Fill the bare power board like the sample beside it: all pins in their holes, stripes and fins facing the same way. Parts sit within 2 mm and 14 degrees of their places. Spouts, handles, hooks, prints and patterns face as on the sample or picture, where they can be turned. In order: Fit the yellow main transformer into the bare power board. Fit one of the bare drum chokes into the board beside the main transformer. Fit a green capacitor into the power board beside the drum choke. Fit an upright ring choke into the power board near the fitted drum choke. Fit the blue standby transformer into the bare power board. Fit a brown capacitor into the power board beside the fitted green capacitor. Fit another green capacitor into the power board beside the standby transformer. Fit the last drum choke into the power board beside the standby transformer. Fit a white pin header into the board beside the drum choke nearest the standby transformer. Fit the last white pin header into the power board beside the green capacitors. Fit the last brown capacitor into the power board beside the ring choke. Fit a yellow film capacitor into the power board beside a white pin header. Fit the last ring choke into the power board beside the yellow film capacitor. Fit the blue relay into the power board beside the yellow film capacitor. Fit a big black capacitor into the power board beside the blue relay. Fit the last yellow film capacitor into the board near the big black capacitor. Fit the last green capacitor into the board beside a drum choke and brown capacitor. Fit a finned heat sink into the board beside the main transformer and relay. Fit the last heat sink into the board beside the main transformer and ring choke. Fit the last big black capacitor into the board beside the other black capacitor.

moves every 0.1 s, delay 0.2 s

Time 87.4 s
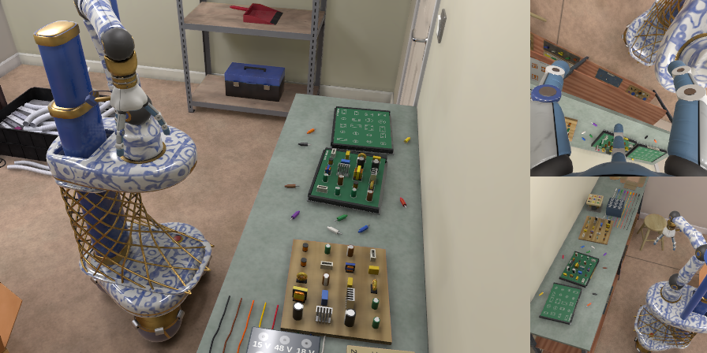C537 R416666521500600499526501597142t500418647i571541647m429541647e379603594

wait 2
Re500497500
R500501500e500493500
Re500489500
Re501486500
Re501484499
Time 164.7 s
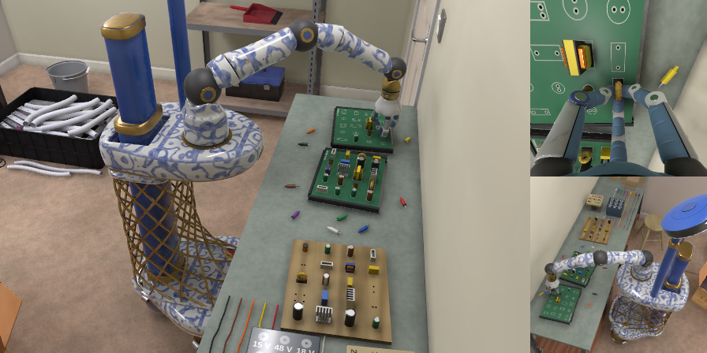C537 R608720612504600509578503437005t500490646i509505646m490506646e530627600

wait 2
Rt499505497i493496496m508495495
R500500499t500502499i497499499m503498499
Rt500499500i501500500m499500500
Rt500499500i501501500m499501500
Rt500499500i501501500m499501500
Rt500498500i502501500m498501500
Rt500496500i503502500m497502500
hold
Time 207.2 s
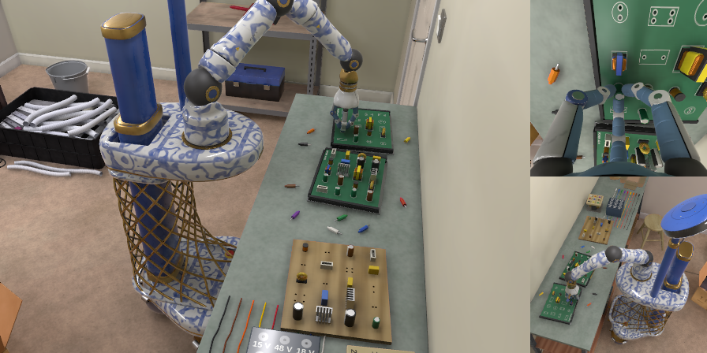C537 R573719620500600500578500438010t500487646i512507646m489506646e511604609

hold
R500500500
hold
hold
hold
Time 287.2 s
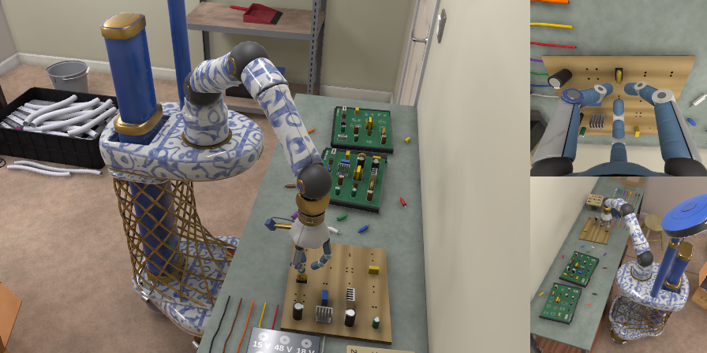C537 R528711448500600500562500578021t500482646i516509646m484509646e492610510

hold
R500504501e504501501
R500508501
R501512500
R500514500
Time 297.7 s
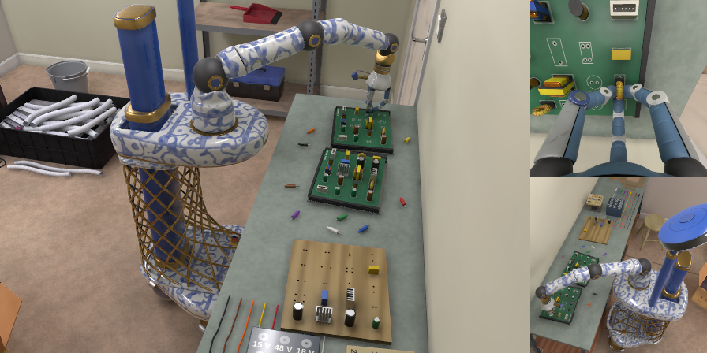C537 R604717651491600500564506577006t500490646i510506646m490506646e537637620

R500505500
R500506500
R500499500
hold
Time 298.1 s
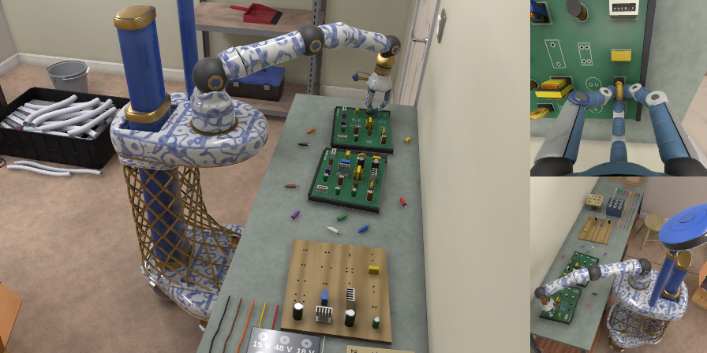C537 R604719651490599500564507576006t500490645i510506646m490506646e537640620

R500500500
hold
hold
hold
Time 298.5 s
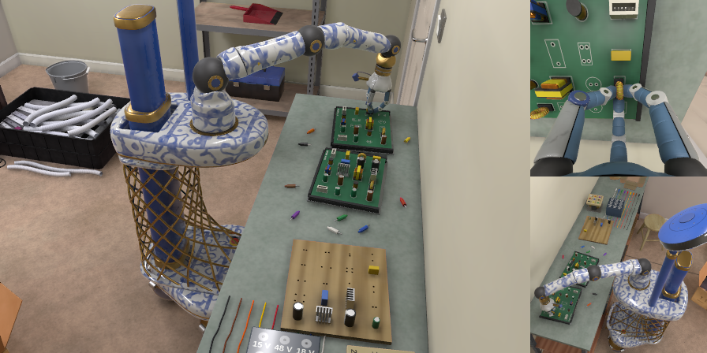C537 R604718651489599500564507576006t500490645i510506647m490506646e537639620

R500499500
R500498500
R500498500t500506498i491495495
R499498499502501500500
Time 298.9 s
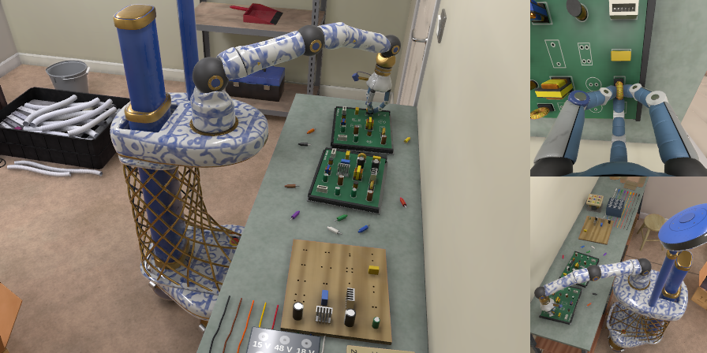C537 R604718651489599500564507576006t500490645i510506647m490506646e537639620

R499500499503501499500
R500502499
R500504500
R500505500
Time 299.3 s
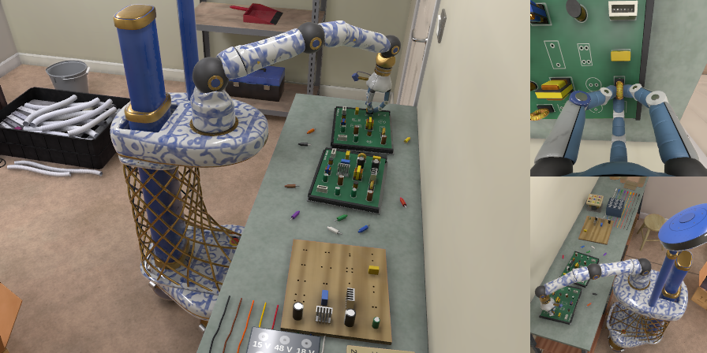C537 R604718651490599502565504576006t500490646i510506647m490506646e537637619

R500505500
R500504500
R500504500
R500500500
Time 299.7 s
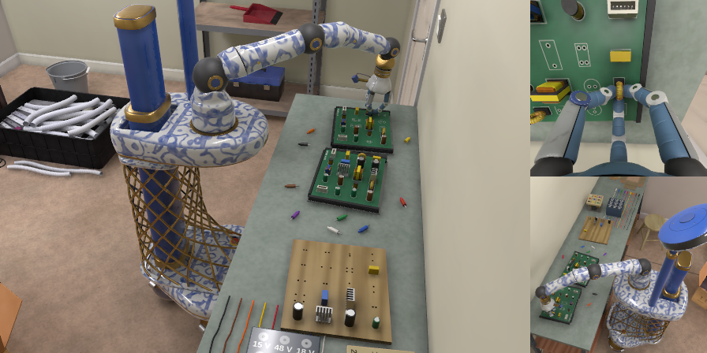C537 R604720651490599503565504576006t500490646i509506646m490506646e537637619

hold
hold
hold
hold
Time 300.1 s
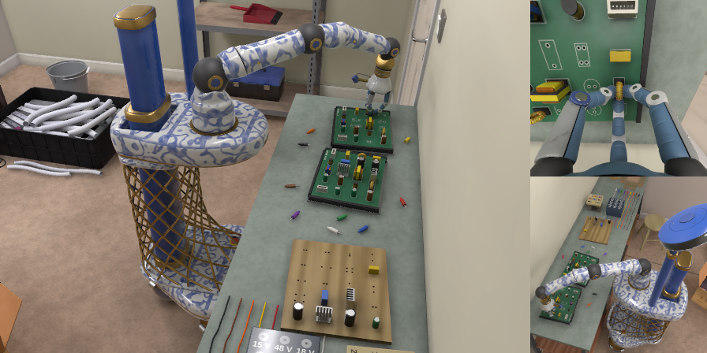C537 R604720651490599503565504576006t500490646i509506646m490506646e537637619

hold
Rt499505497i493496496m507496496
Rt500502499i497498499m503499499
Rt500499500i501500500m499500500
Rt500499500i501501500m499501500
Rt500498500i502501500m499501500
Rt500498500i502501500m498501500
Rt500496500i503502500m497502500
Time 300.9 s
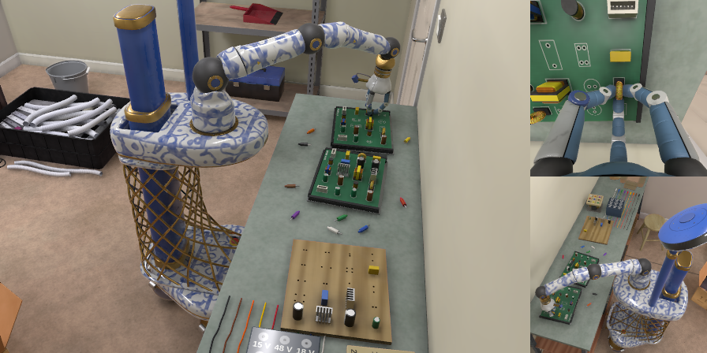C537 R604720651490599503565504576009t500489646i511506646m488506646e537637619

Rm498501500
Rt500497500i502501500
hold
hold
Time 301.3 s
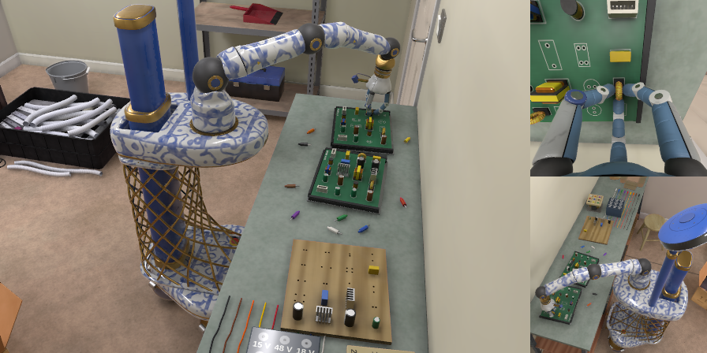C537 R604720651490599502565504576015t500485646i513508646m486508646e537638619

Ri501500500
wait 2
R500496499
R500491499
R500484500
R499479498t500497500i502502500m497502500
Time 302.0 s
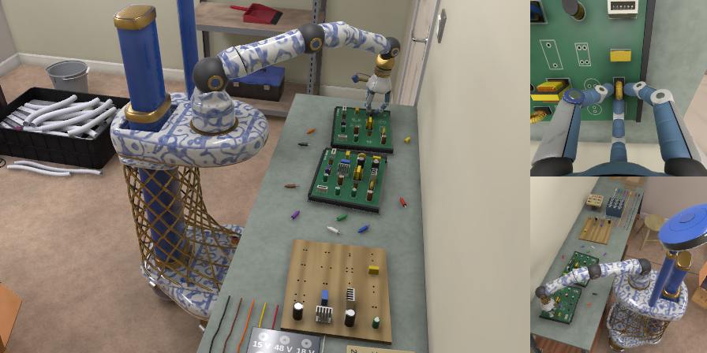C537 R604719650490600502565504576017t500483646i515508646m486508646e537637619

R495476487500501500500t500496500i503502500m496502500
R491478472499503500500i503502500
R487483458499504500500m498501500
R484490450499504500500t500499500
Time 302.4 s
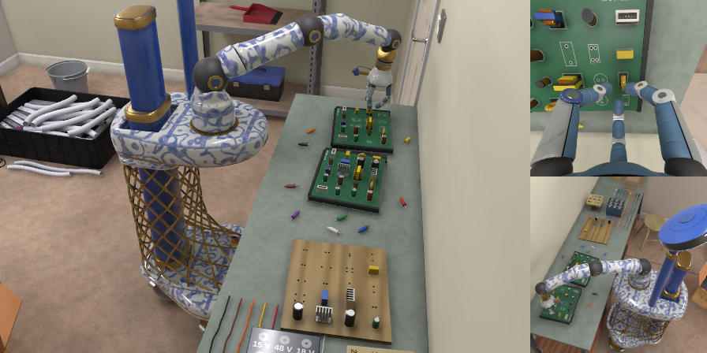C537 R603711647491600503566504575023t500480646i517510646m483510646e536630617

R483494446500504500500
R482496445500504500500
R482498446499503500500
R482498446499503500500
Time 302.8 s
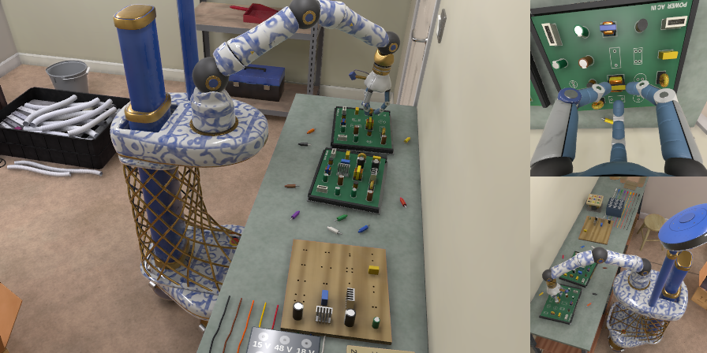C537 R597707626492600503570504571026t500479646i518511646m482510646e531612607

R483499446499504500500
R483499445499504500500
R483499446499504500500
R483499446499504500500
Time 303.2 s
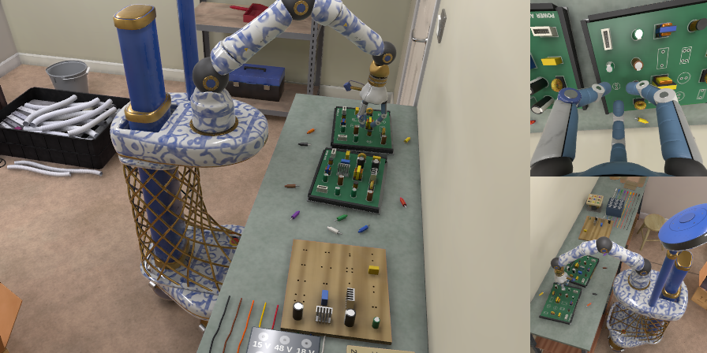C537 R589706604493600502574504567026t500479646i518511646m482510646e525602596

R483499446499503500500
R483499446499503500500
R483499445499504500500
R483499446500504500500
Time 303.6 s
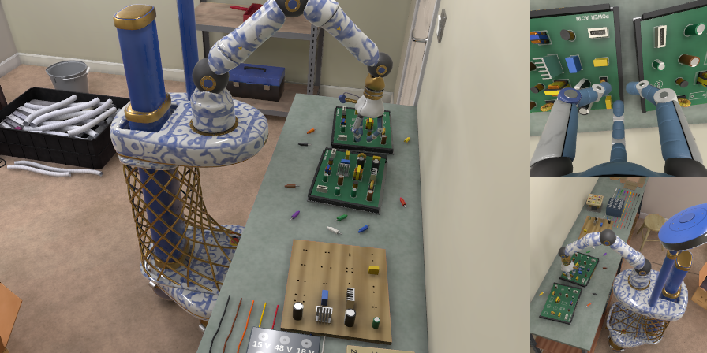C537 R582706581494600502577504564026t500479646i518511646m482510646e521597586

R483499446500504499500
R483499446499503499500
R483499446499503500500
R483499446499504500500
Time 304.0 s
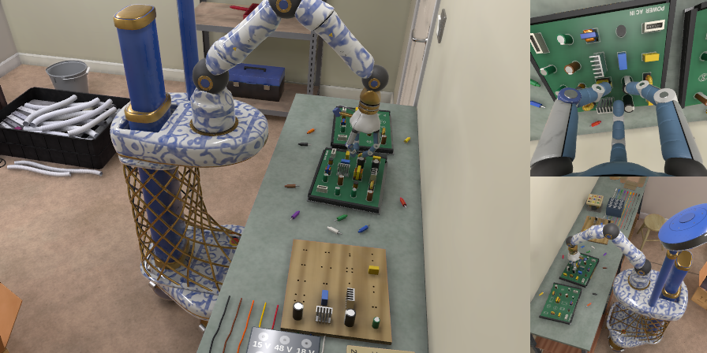C537 R576706561495600502580503560026t500479646i518511646m482510646e516594575

R483500446499504499500e495502481
R483500445499504499500
R483499447499504500500
R483499446499504500500
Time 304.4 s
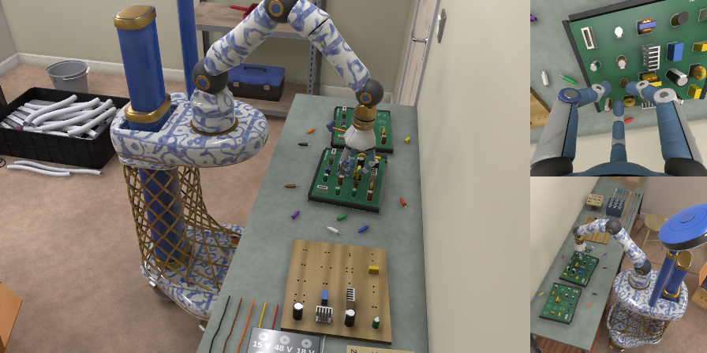C537 R568705535496600501584503555026t500479646i518511646m482510646e513594566

R483499446499503499500
R483500446500503499500
R483499446500504499500
R483499446499504499500
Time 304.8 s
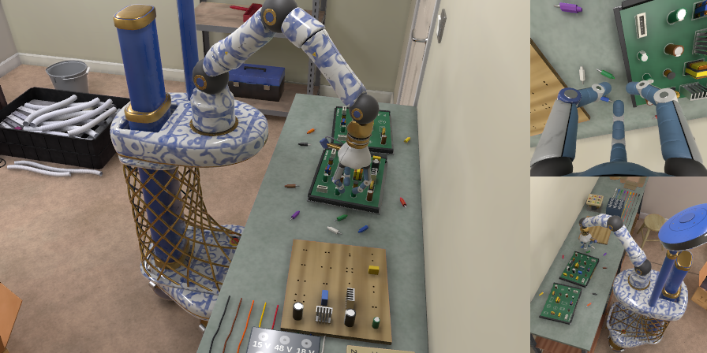C537 R561705512497600501586503550026t500479646i518511646m482510646e511597556

R483499446499504499500
R483501446499504499500
R483502446499503499500
R483503446499503499500
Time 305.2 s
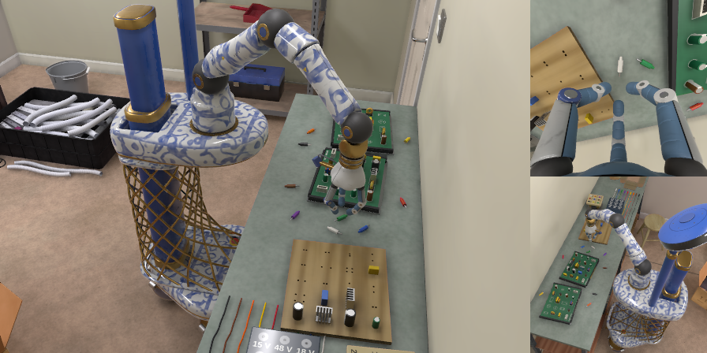C537 R554705490498600501589502545026t500479646i518511646m482510646e508602544

R484505450499504499500
R487507458499504500500
R491510469499504500500
R494511480499503499500
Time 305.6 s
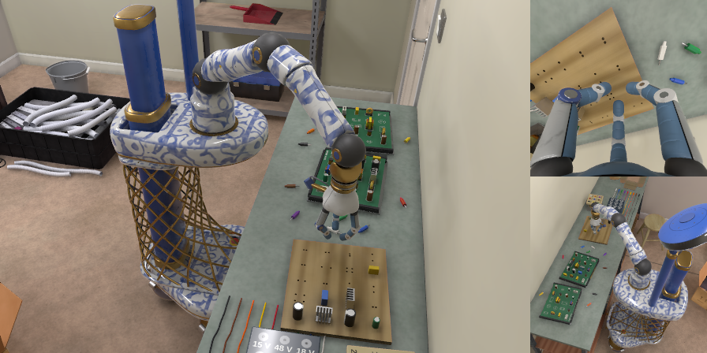C537 R547707468499600501591501541026t500479646i518511646m482510646e506613532

R497507491499502499500
R499502497
R500500500
hold
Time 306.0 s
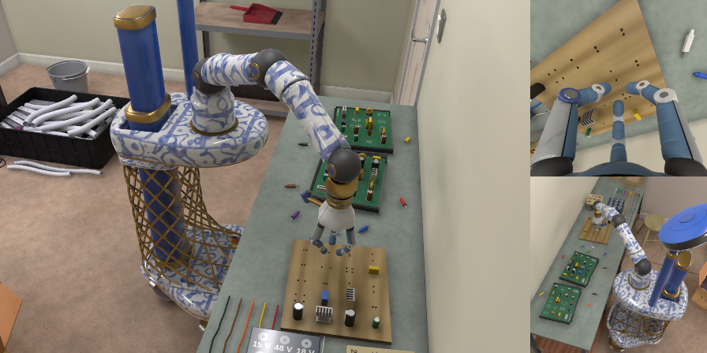C537 R544710461499600500593501537026t500479646i518511646m482510646e505621526

B500499500
B500493500
B500482500
B500470500
B500460499
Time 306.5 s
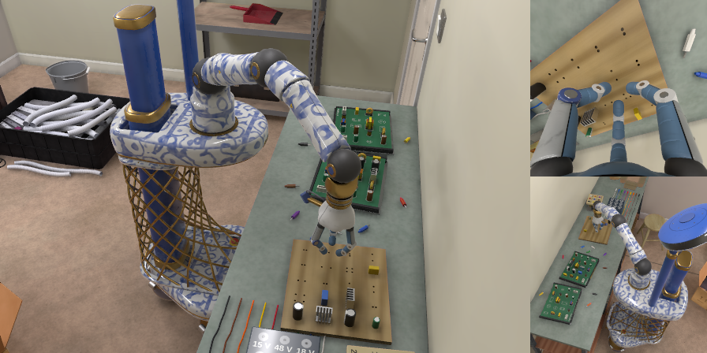C537 R544710460499600500593501537026t500479646i518511646m482510646e505621525

B500456499
B500458500
B500465500
B499474500
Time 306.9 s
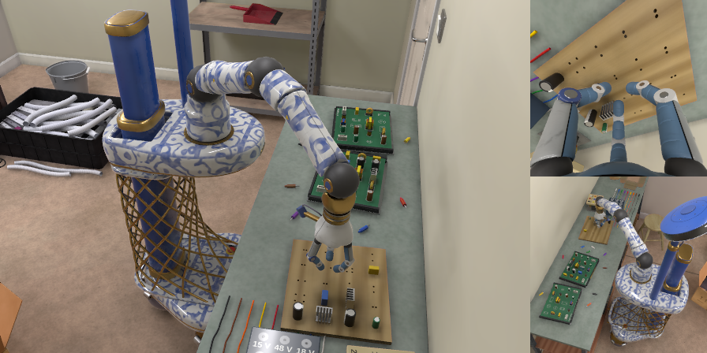C537 R541710447499600500593501537026t500479646i518511646m482510646e501620511

B499487500
hold
hold
hold
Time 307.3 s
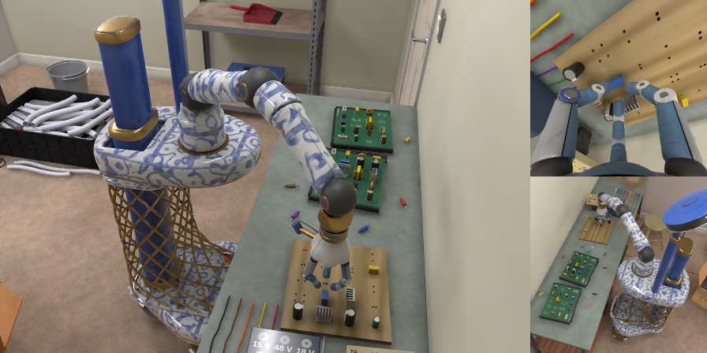C537 R538710434499600500593501537026t500479646i518511646m482510646e498621500

hold
hold
hold
R500502500
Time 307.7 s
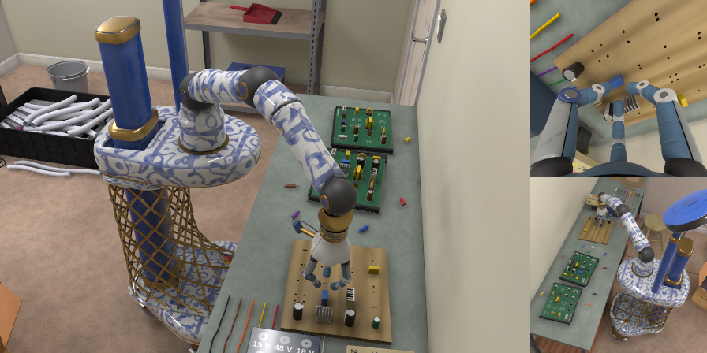C537 R538710434499600500593501537026t500479646i518511646m482510646e499621500

R501504499
R501505499
R501505499500500499500
hold
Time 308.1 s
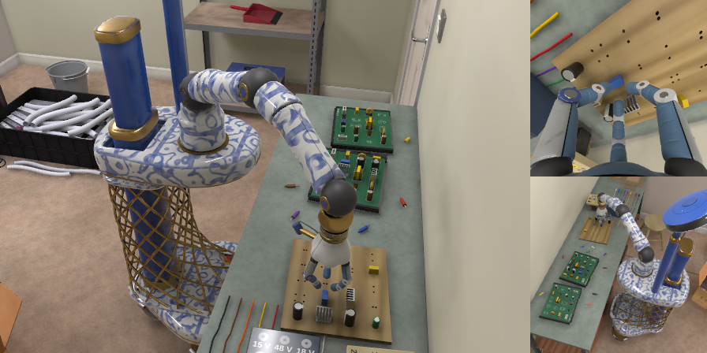C537 R538711434499600500593501537026t500479646i518511646m482510646e499621500

R500502500
hold
hold
hold
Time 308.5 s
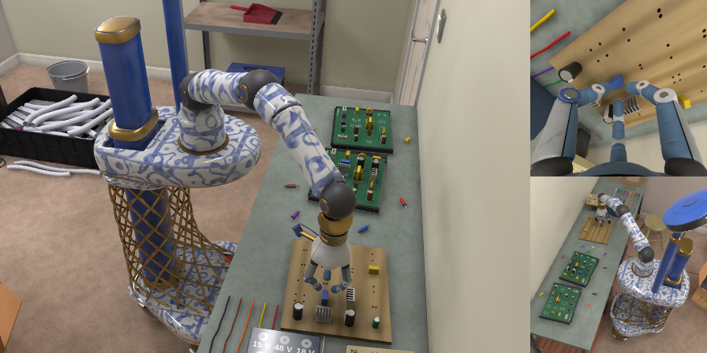C537 R539713434500600500593500537026t500479646i518511646m482510646e499622499

R500503500
R500507500
R500510500
R500510500
R500510500
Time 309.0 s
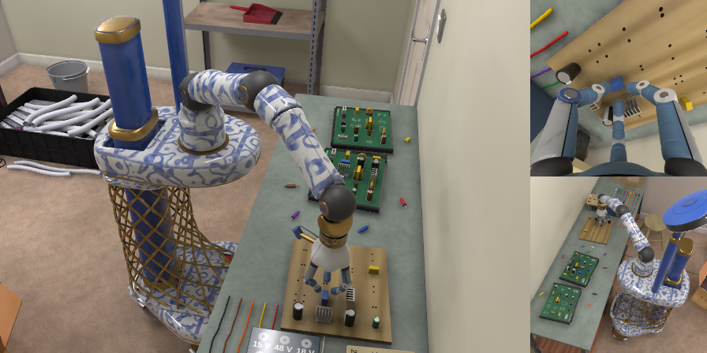C537 R539715434500600500593500537026t500479646i518511646m482510646e499623499

R500510500
R500511500
R500509500
R500507500
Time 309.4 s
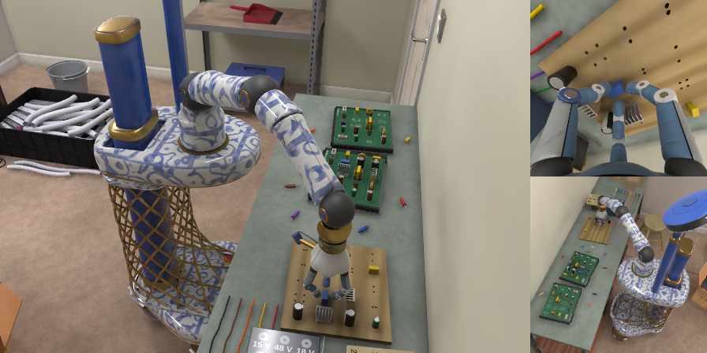C537 R539719434500600500593500537026t500479646i518511646m482510646e499625498

R500504500
R500502500
hold
Rt500504500i496498500m504498500
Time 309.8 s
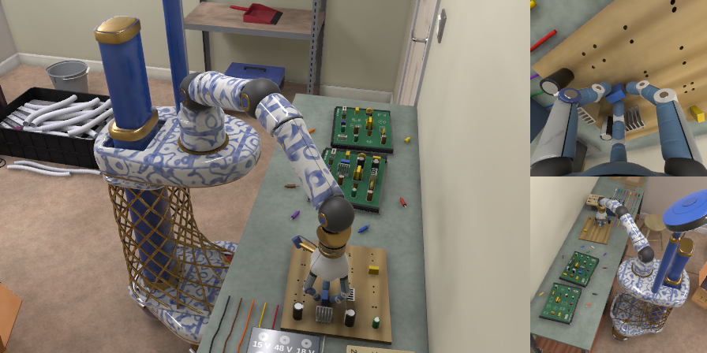C537 R539722434500600500593500537026t500479646i518511646m482510646e500627498

hold
Rt500504500i496497500m504498500
Rt500504500i496497500m504498500
Rt500504500i496497500m504498500
Rt500501499i498499499m502499499
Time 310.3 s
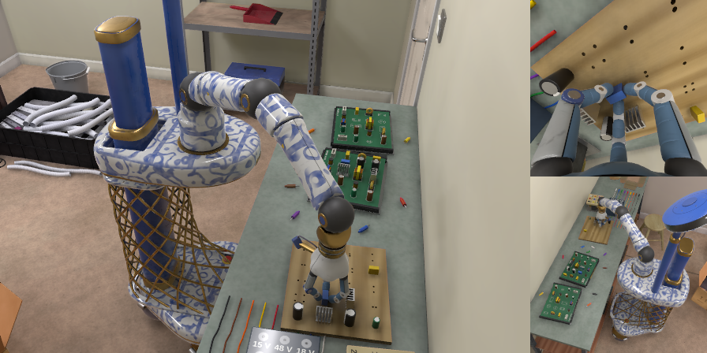C537 R539722434500600500593500537018t500483646i515509647m485508647e500627498

Rt500504497i494497496m506496496
Rt500506497i491495495m509495495
hold
hold
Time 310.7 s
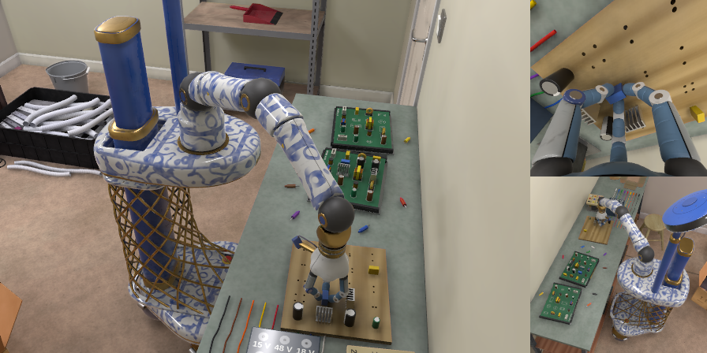C537 R539722434500600500593500537015t500484646i513508647m487508647e500627498

R500497500t500506497
R500494500m508495496
R500490500t500507497i492495496
R500486500
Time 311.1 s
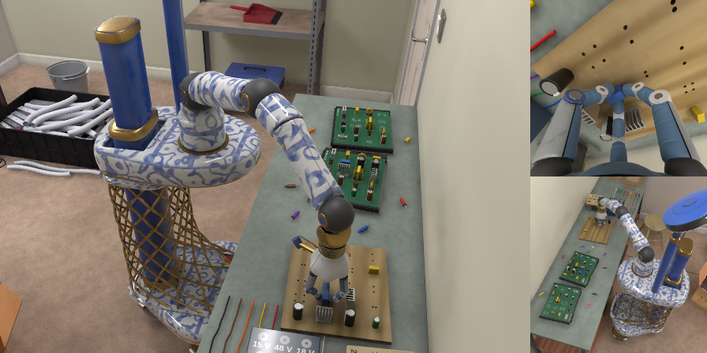C537 R539721434500600500593500537014t500484646i513507646m487507646e500626498

R500479500
R500473503
R503473516500505501500
R508476532500510501500
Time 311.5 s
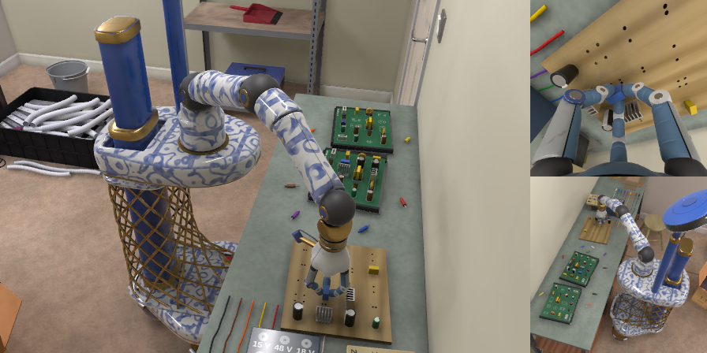C537 R539716434500600500593500537014t500485646i513507646m487507646e499623499

R512483548500512500500
R514489558501513500500
R515494563501513500500
R515497563501513501500
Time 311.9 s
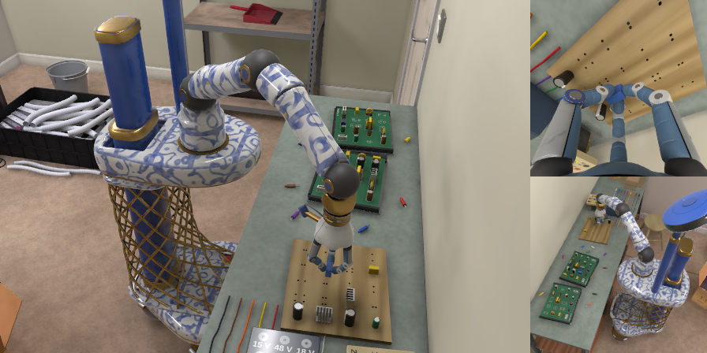C537 R542706446500600499596500526014t500485646i513507646m487507646e500611508

R515498563501514501500
R515499562501514501500
R515499562500513500500
R515499563500513500500
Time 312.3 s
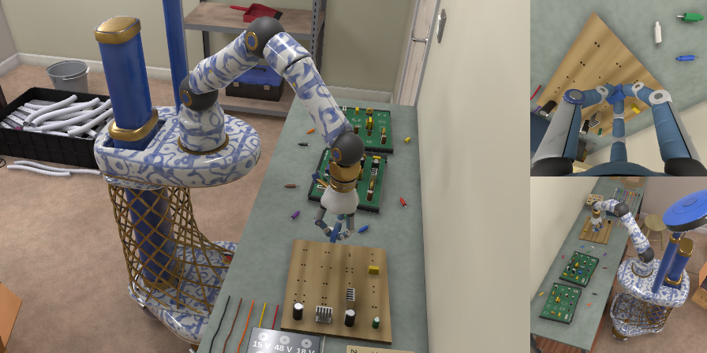C537 R548704472500600500600500507014t500485646i513507646m487507646e502598523

R515498563501513500500
R515499562501513500500
R515499562501513501500
R515499562500514501500e504494536
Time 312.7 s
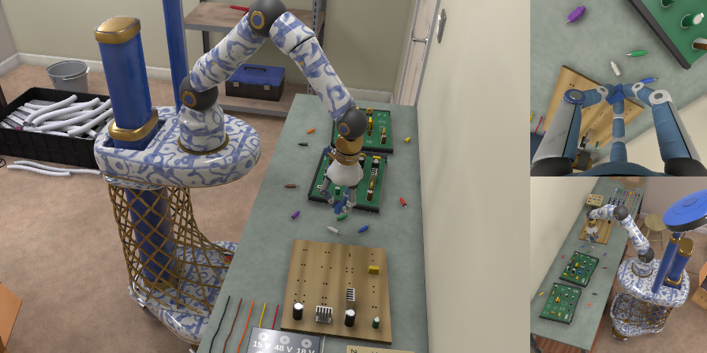C537 R554704498500600500599500488014t500485646i513507646m487507646e504592538

R515499563500514500500e504496535
R515499563501513500500e502497533
R515499562501513500500
R515499562500513500500
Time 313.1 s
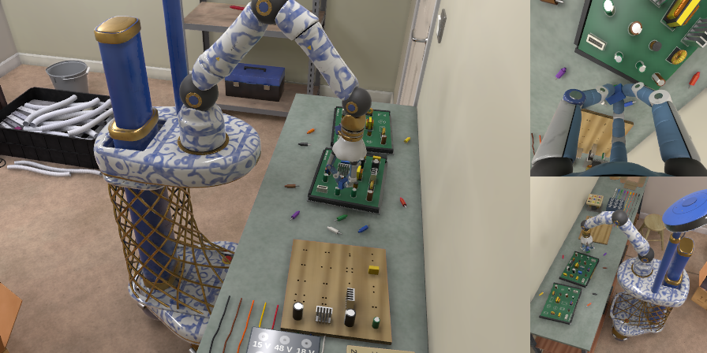C537 R561704524499600500595500469014t500485646i513507646m487507646e505589553

R515499563500513500500
R515499562501513500500
R515499561501514500500m508494495
R515498562500514500500
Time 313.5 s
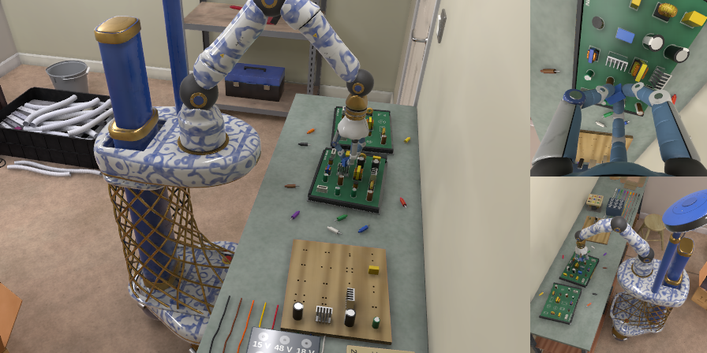C537 R567703551499600500587501451014t500485646i513507646m487507646e506589566

R515499563500513500500
R516499562500513500500
R515499562501513500500
R515499562501513500500
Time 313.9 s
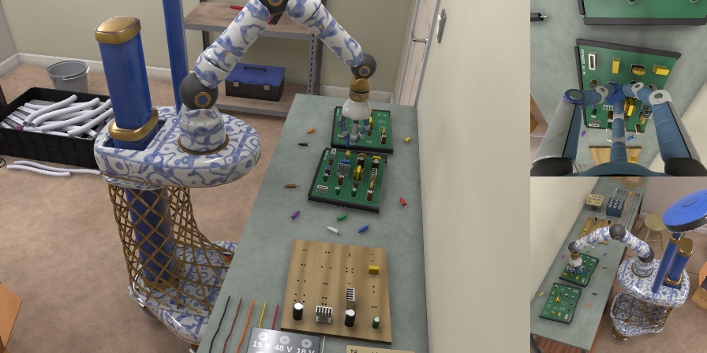C537 R573703577499600500576501435014t500485646i513507646m487507646e508592579

R515499562500514499500
R515500562500514499500
R515501562500513499500
R515502561501513500500
